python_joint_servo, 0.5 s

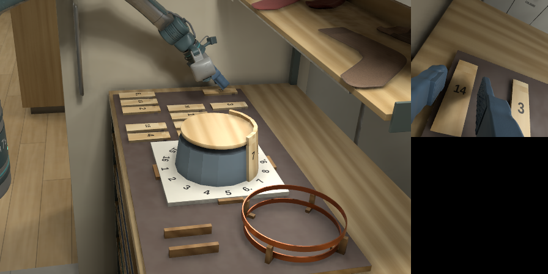R joints -27 65 66 -65 22 -104, 820 308 58, 68 -3 -73, 8 -99 12, 48. Torso joints 247. Base. Camera 481 -1285 701, 16 87 -46, 99 -15 5
arm.servo_j([-0.471, 1.134, 1.154, -1.128, 0.384, -1.821])
arm.gripper.move(0.048)
torso.move(0.247)
base.move(0.000, 0.000, 0.000)

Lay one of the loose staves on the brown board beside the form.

arm.servo_j([-0.467, 1.129, 1.165, -1.143, 0.379, -1.806])
